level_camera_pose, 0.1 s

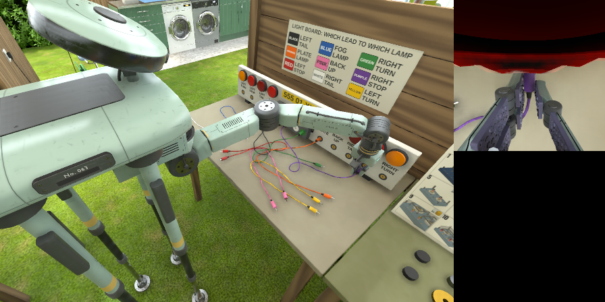R 532 669 599, 22 96 16, 59 0 -81, 13. Base. Camera 1559, -1 68 73, 100 1 0
R633667400522596516559500419013 B500500500

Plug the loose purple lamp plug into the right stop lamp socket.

R633667400522596516559500419000
